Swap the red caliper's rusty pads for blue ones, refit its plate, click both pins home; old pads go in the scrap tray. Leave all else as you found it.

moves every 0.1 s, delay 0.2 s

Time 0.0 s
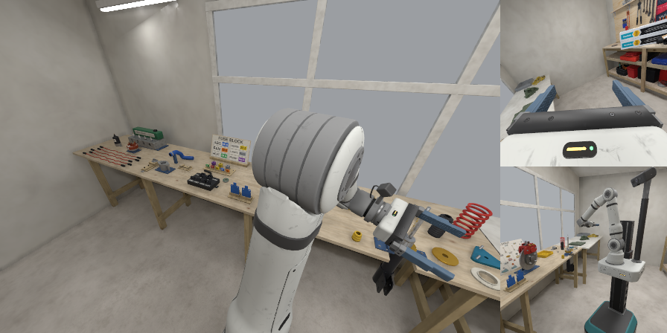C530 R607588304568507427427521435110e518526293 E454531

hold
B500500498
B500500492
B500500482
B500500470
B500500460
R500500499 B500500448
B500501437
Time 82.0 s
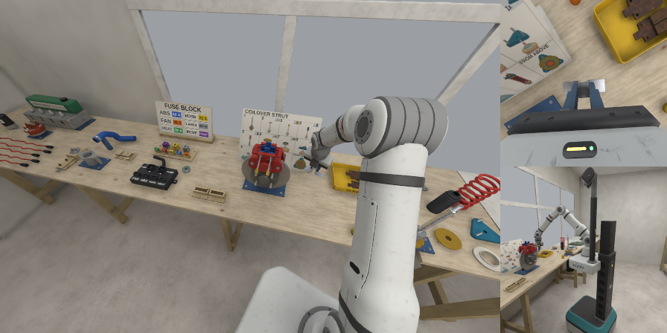C547 R579661391519595523578500437019e561546309 E531548

R472448495499494501500
R470450496498494501500
R469451496498493501500
R466453495498492501500
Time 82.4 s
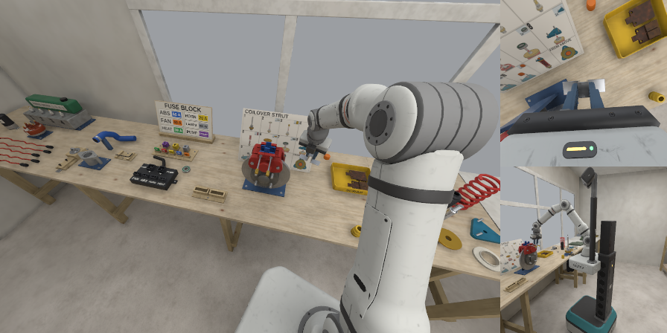C547 R568638389516596523583500445019e555536296 E531548

R463455495498492501500
R459459496498491502500
R456464496497490502500
R452472495496489502500
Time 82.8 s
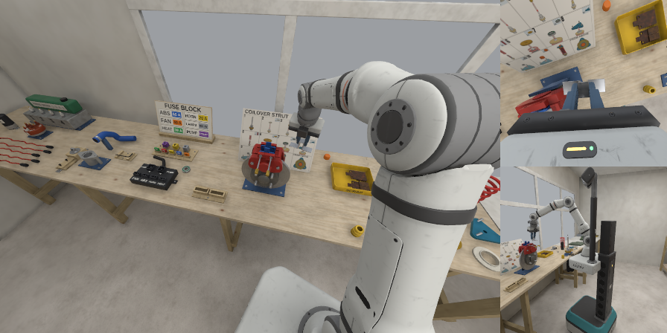C547 R552618387512597522589499455019e550530288 E531548

R449481494495489502500
R452494495495490502500
R460504496495492502500
R472507497
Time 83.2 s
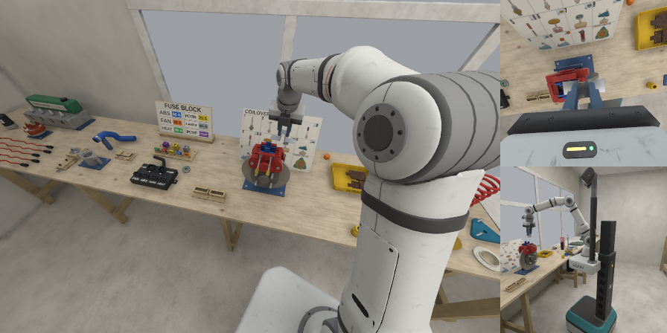C547 R534608385507598518595500468019e545529285 E531548

R484506498499498501500
R493503498
R497501500499499500500
hold
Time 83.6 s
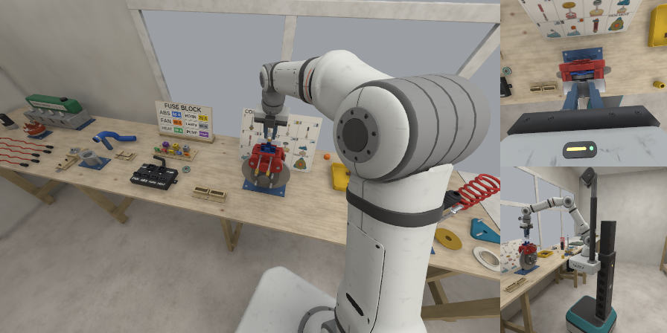C547 R521610383504599514597500475019e540531287 E531548

R500500500500500500500
hold
hold
hold
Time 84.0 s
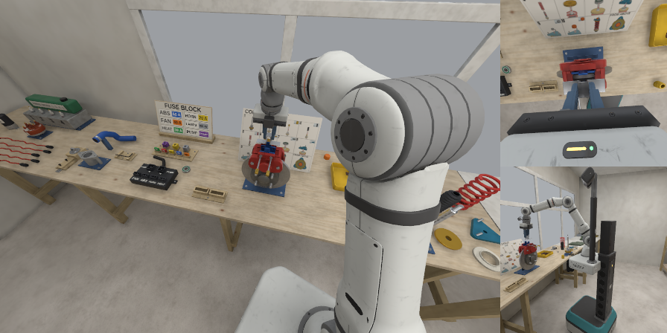C547 R520611383504599513597500476019e540531288 E531548

R499503501
R500507501
R500510502
R501509502
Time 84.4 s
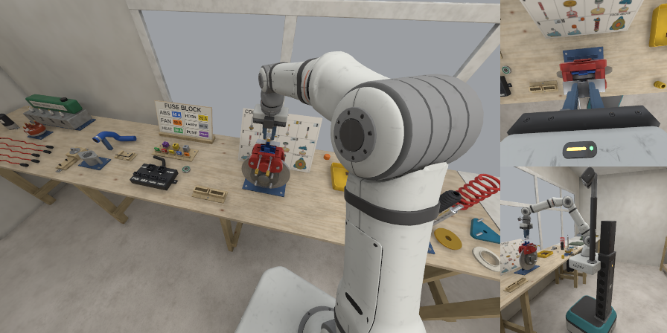C547 R520611383503599513597500476019e540531288 E531548

R501506503
R501502505501500500500
R501501503505500499500
R500501499509500498500
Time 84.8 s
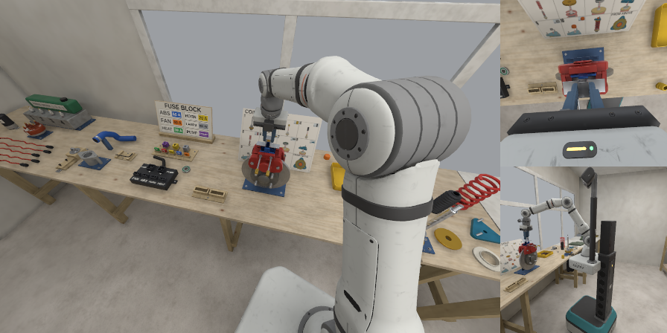C547 R520615385503599514597500476019e540532290 E531548

R499501496511500497500
R499502497511500497500
R499506498
R500509498500500499500
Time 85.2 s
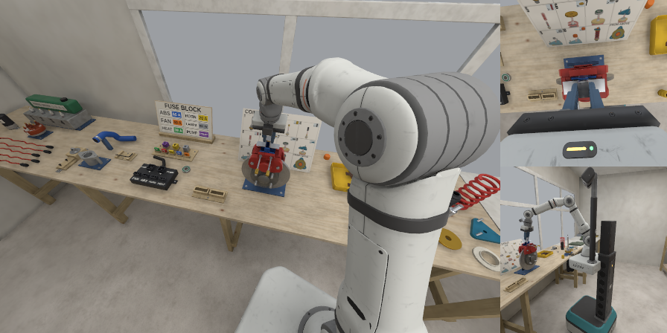C547 R520616385507596527597500476019e540530285 E531548

R500510499495501496500
R500510499492502494500
R499510499494501495500
R500508500
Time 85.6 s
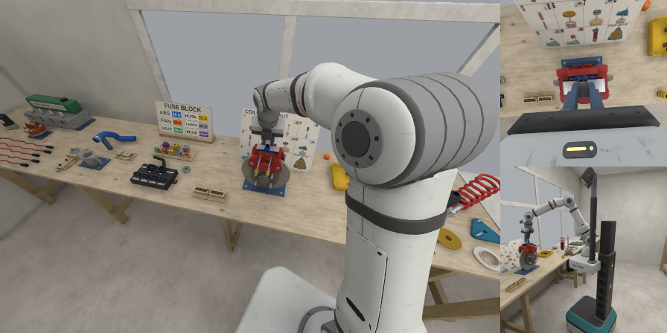C547 R520620384511596525597495475019e539530285 E531548

R499504502
R498501503
R497500504
R498501503500501502500
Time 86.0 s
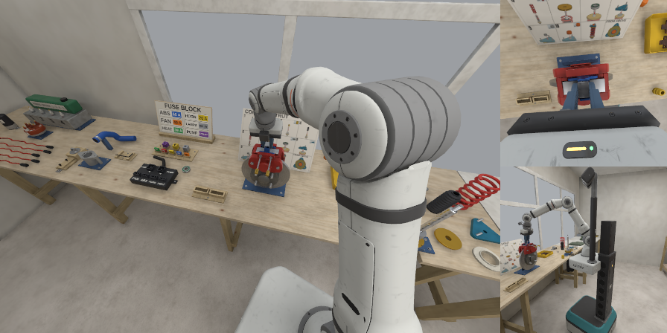C547 R520622384514597522596491475019e537532289 E531548

R499503502502502507500
R500504502504502510500
R500503502504500507500
R499502503503498502500
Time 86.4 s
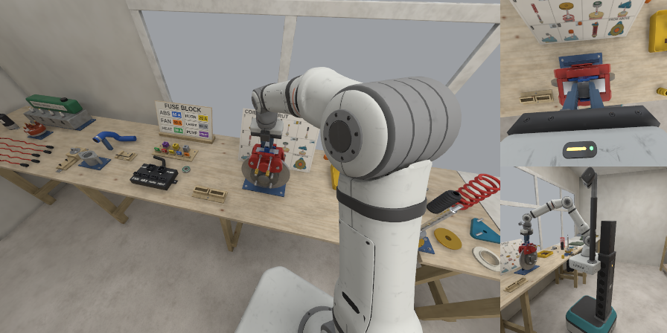C547 R520623385509597522597497475019e537532290 E531548

R499501502503498499500
R499501501504499498500
R500501500505500499500
R500501500504500499500
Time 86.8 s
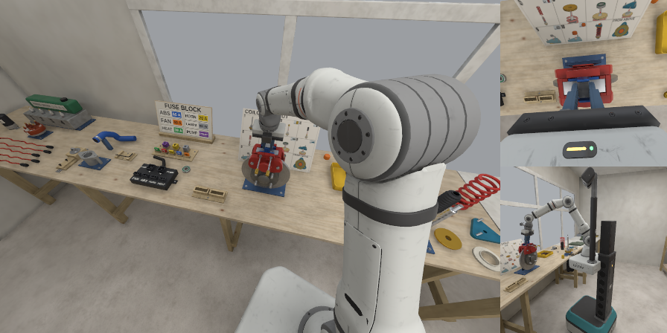C547 R520624385506597525597500476019e539531288 E531548

R500501500
R500501500501500500500
hold
hold
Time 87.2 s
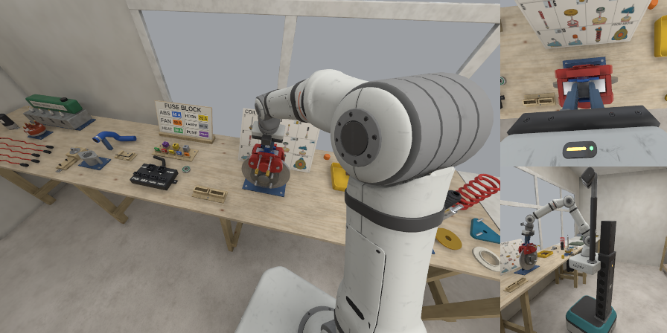C547 R520624384507595530597500476019e539530286 E531548

R500500500500500499512
hold
hold
hold
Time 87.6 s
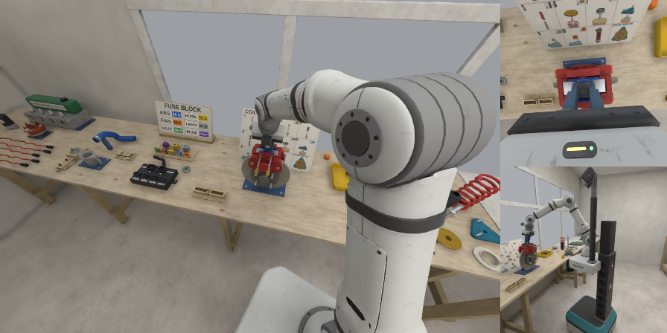C547 R520624384507595530597500476019e539530285 E531548

hold
R499494498
R499488495
R497484489502500500500
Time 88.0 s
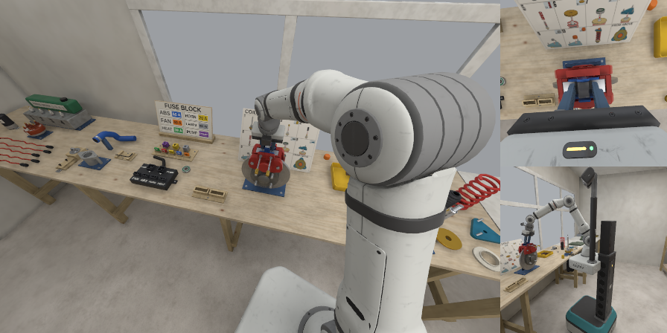C547 R520624384508595530597500476031e539530285 E531548

R494484484506500499497
R491490477511500497500
R489497471514500496500
R487501468516500496500
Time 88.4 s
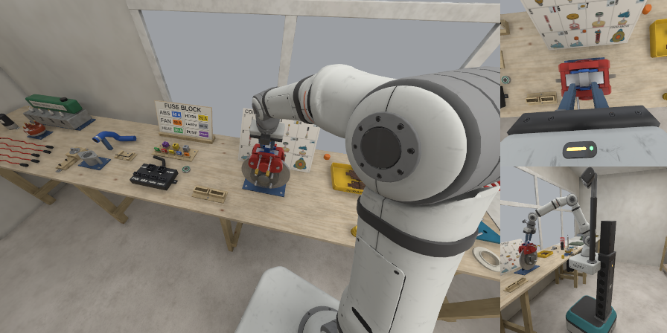C547 R518618379509593537597500476028e539527279 E531548

R487501468516500496500
R487501468516500496500
R487502470516500496500
R489506473516500496500
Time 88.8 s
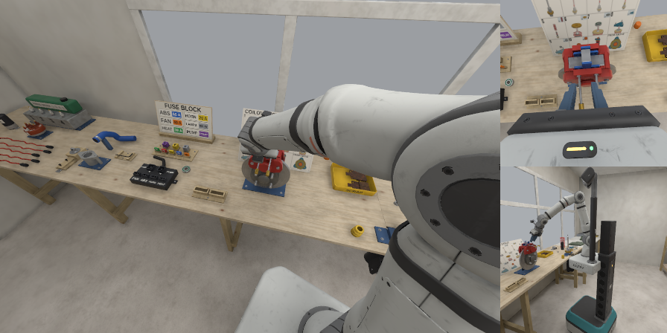C547 R513618367513583555597500477028e540521263 E531548

R491510478516500496500
R493509486512500498500
R495506492508500499500
R498503496
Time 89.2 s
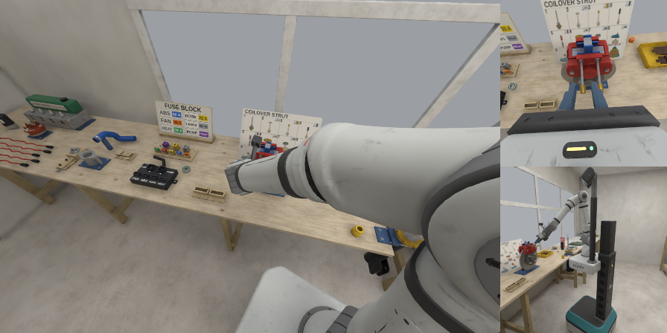C547 R508622354518565574597499477028e539520256 E531548

R499502499502500500500
R500501500
hold
hold
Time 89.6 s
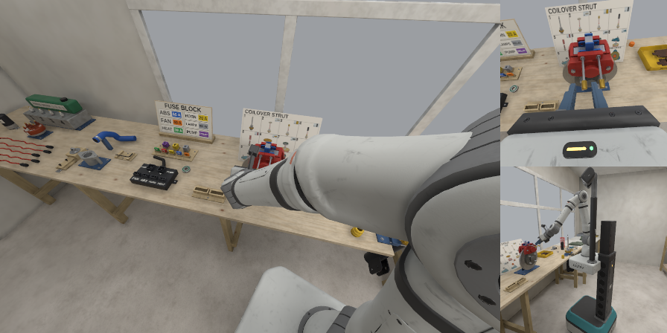C547 R507623352518560578597500477028e537520257 E531548

R501504503501500500500
R502510506
R503514509502500499500
R503515509
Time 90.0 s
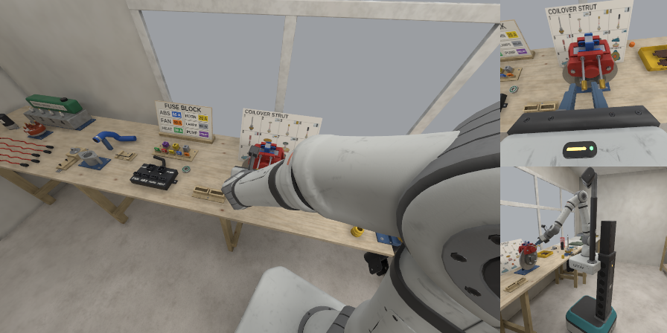C547 R507624353518559578597500477028e537521258 E531548

R502512507
R501507504501500500500
hold
hold
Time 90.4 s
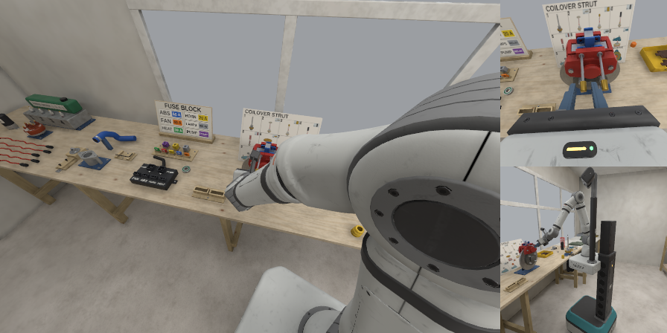C547 R508630356519558579597500477028e533523264 E531548

R500500500
R500500501500500500472
hold
hold
hold
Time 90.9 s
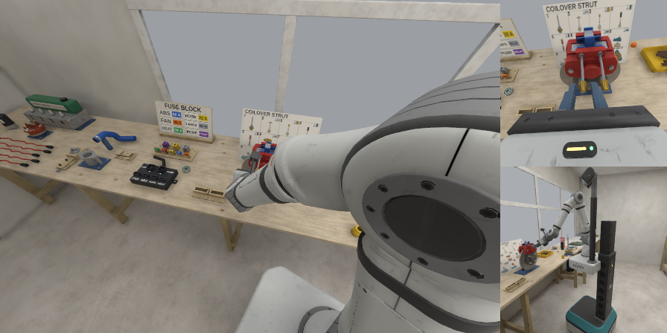C547 R508630356518557580597500477025e532523265 E531548

hold
hold
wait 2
R500498499497500500500
R500496500495500501500
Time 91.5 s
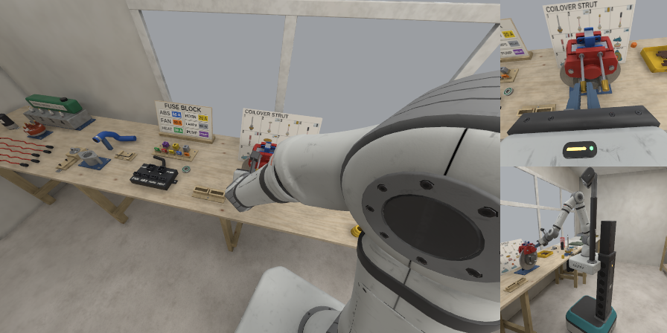C547 R508630357518557580597500477011e532523265 E531548

R501495502494500502500
R502495505494500502500
R502497510496500501500
R503499513
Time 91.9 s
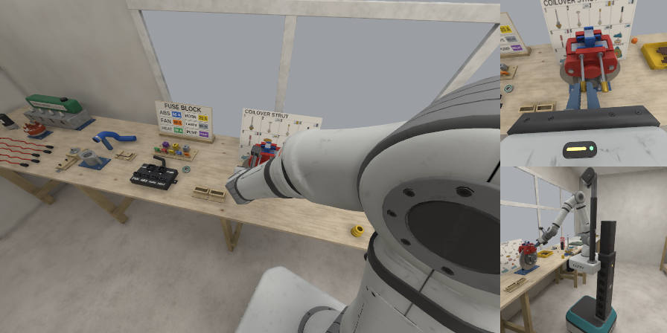C547 R509629357517563575597500477010e534522263 E531548

R504500517
R505499519
R506499522
R506499525
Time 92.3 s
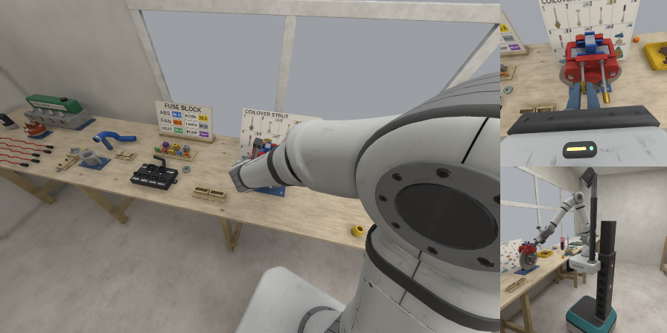C547 R510628362517566574597500478011e535523266 E531548

R507500527
R507500526
R506500522
R505500517
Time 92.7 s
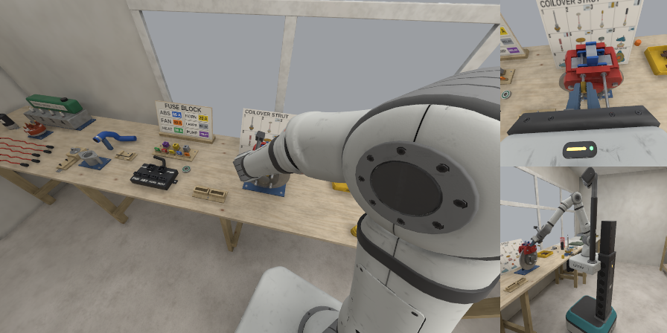C547 R511628369517566573598500478011e535524270 E531548

R503500512
hold
hold
R503500510
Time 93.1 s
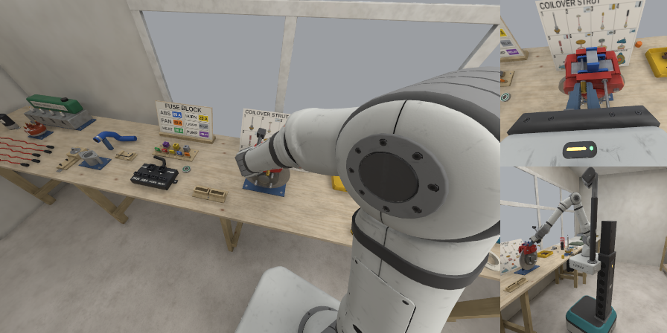C547 R512628374517566573598500478011e534525273 E531548

R502500508
R502500505
R501500501
R500500499
R500500498
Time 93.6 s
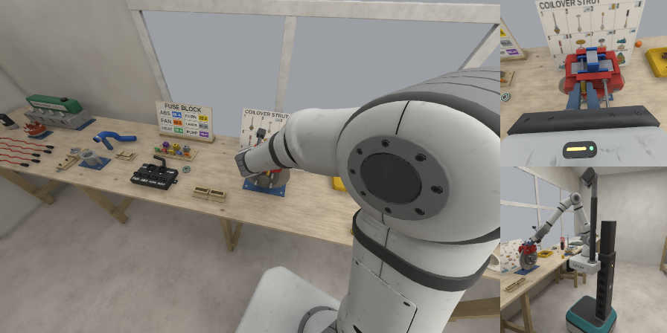C547 R512628373517566573597500478011e534525272 E531548

hold
hold
R500500498500501500517
hold
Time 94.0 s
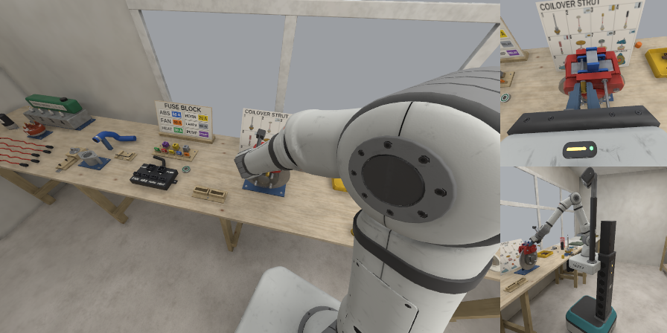C547 R512628372517566574597500478011e534525271 E531548

hold
hold
hold
hold
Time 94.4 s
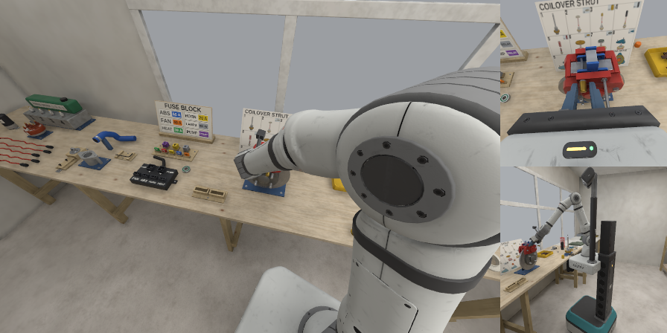C547 R512628372517566574597500477021e534525271 E531548

R500497498
R499492495501500500500
R500488491
R501484486501500499500
R505485479502500499500
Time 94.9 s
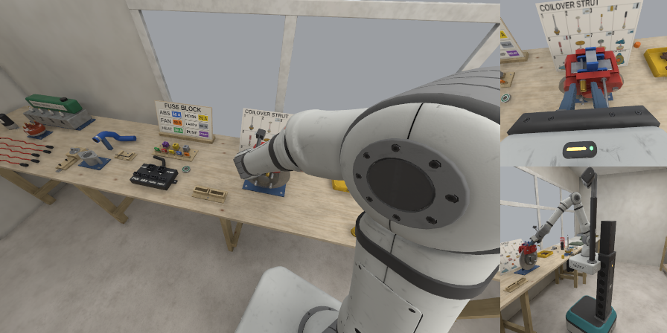C547 R512627371517565574597500477028e535524270 E531548

R509492473503500499500
R512499471503500500500
R513502472503500500500
R510507478503500499500
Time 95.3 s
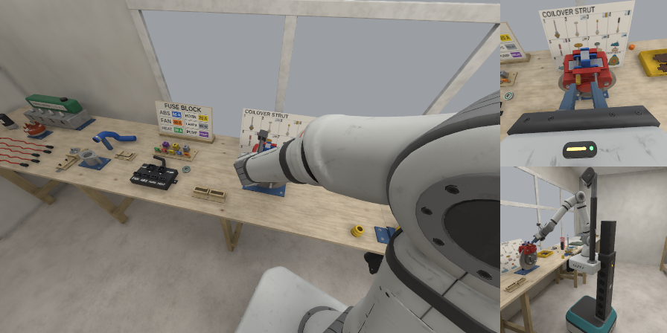C547 R514621362518563576597500477028e539521261 E531548

R505514488503500499500
R502517497503500499500
R501516501
R501512502
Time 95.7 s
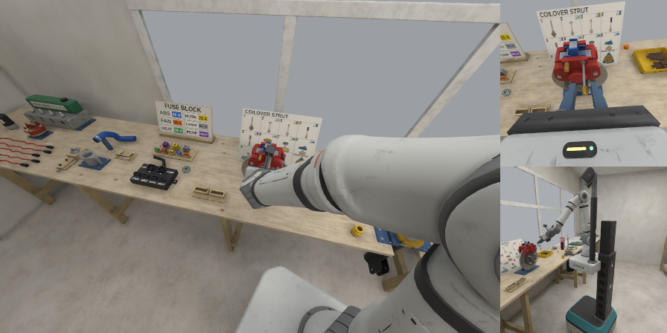C547 R518623354518559579597500477028e540520257 E531548

R501508503
hold
R500501501
R500500500500500500472
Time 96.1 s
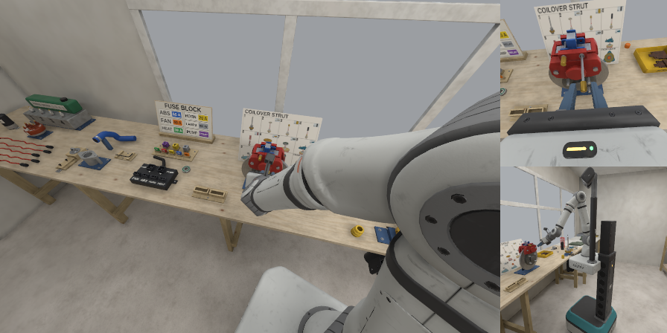C547 R519630354519557580597500477028e537521261 E531548

hold
hold
hold
hold
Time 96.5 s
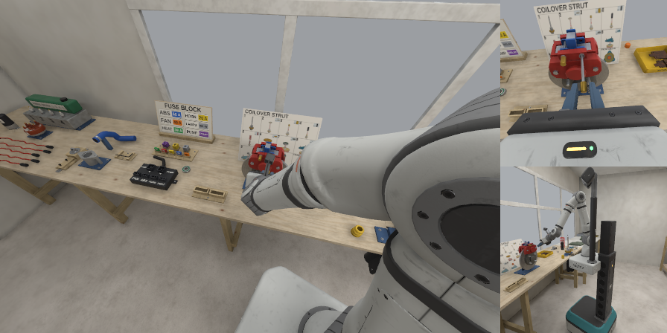C547 R519630354519558580597500477016e537521262 E531548

hold
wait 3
R500498500498501500500
R500497500496501501500
R501495502494500501500
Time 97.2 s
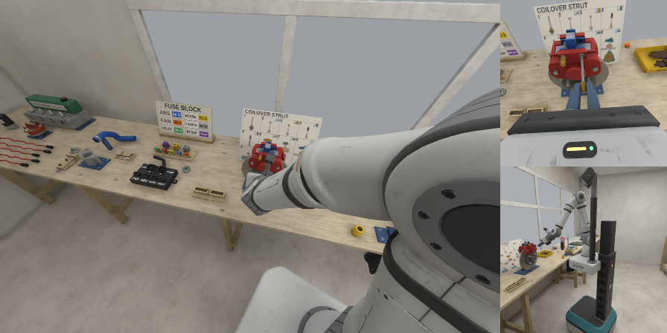C547 R519630354519558579597500477011e537521262 E531548

R501495505493500501500
R502496509
R503498513499500501500
R504500517
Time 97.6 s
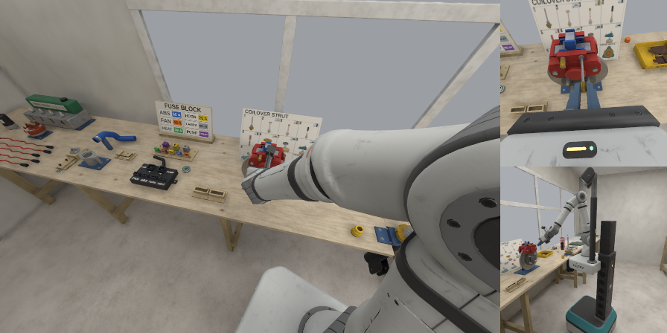C547 R519629355518564574597499476011e539521260 E531548

R505499519
R505499521
R506499524
R507500526
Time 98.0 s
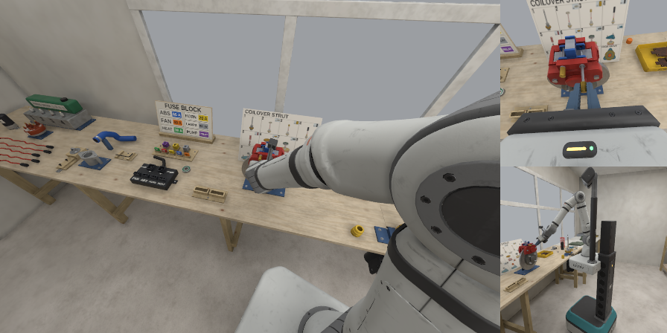C547 R520628362518566573597500477011e539521263 E531548

R506500525
R505500520
R504500516
hold
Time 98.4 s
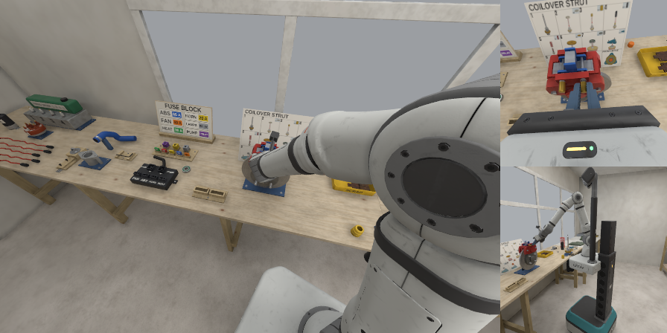C547 R522628370518566573597500477011e539523268 E531548

R503500511
hold
hold
R503500509
R502500507
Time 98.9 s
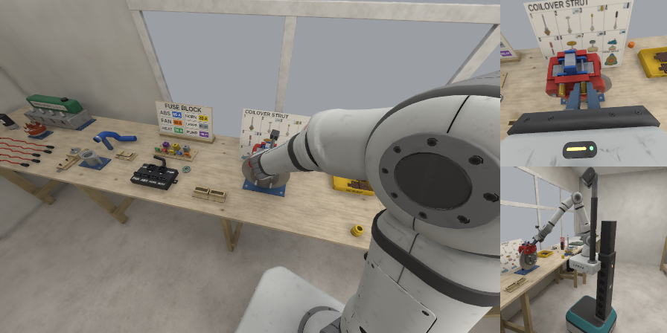C547 R522628371517566573597500477011e539523270 E531548

R501500504
R501500501
R500500499
R500500498
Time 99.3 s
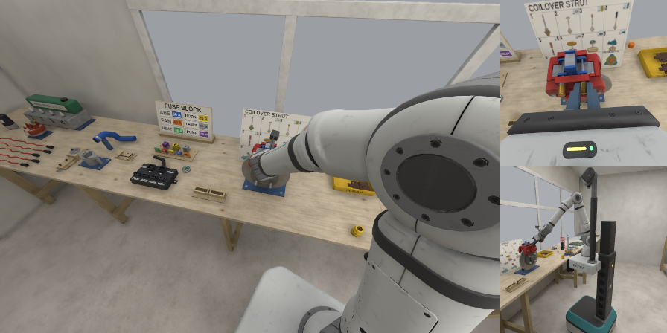C547 R522628371517566573597500477011e539523269 E531548

R500500497
hold
hold
R500500497500500500517
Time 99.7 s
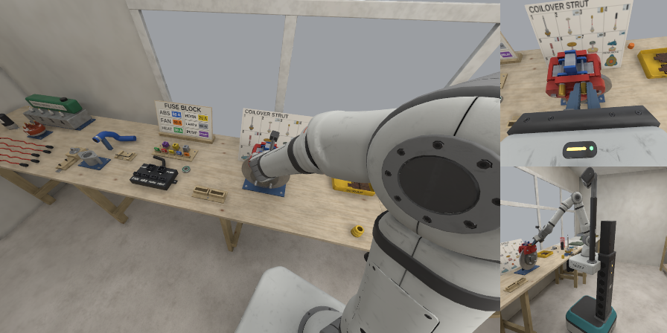C547 R522628370517565574597500477011e539523268 E531548

hold
hold
hold
R499498499
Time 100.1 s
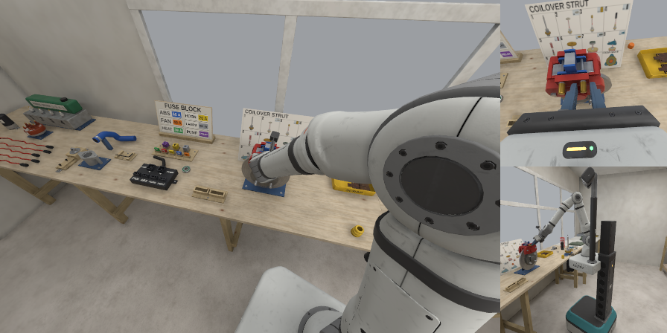C547 R522628370517565574597500477027e539523268 E531548

R499493495
R498487489
R496482485
R495483484500500500540
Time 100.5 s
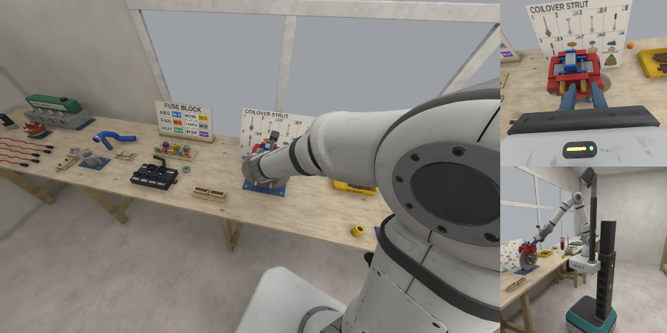C547 R522626368518565574597500477028e539522267 E531548

R495488487500500500540
R495491489500500500540
R495492490500500500540
R496493490500500500540
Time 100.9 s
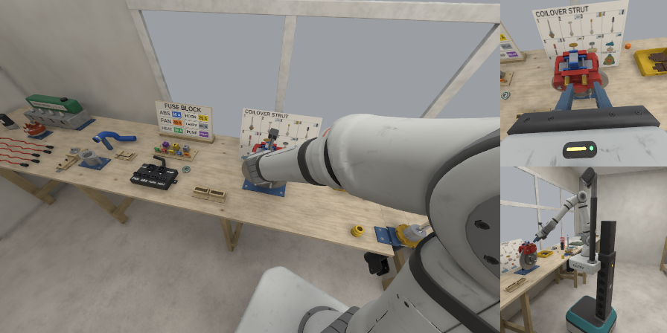C547 R520620362517565574597500477042e542520258 E531548

R495494491500500500540
R495493491500500500540
R496493490500500500536
R496493490
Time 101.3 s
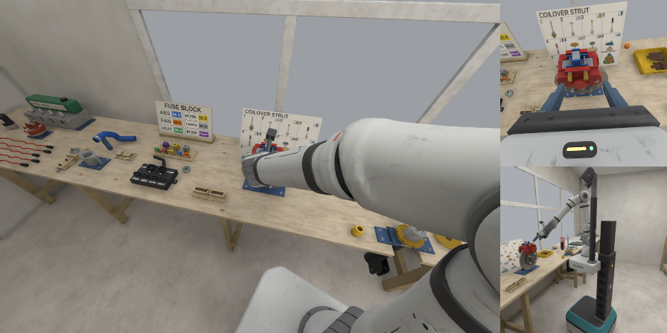C547 R518617358517565574597500477078e543519254 E531548

R496495492
R497496495
R498497497
R499498498
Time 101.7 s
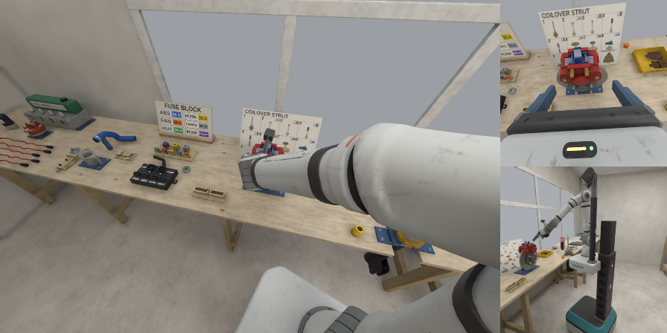C547 R516614354517565574597500477110e545518250 E531548

hold
hold
hold
hold
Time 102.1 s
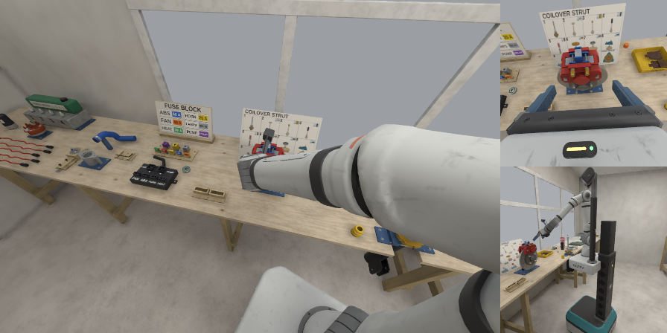C547 R516614353517565574597500477110e545518249 E531548

hold
hold
hold
hold
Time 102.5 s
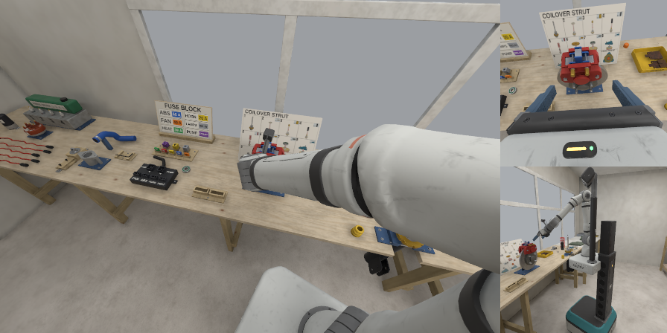C547 R516614353517565574597500477110e545518249 E531548

hold
hold
hold
hold
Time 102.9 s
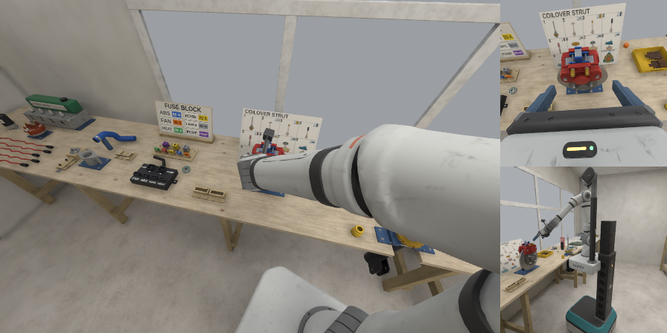C547 R516614353517565574597500477110e545518249 E531548

done
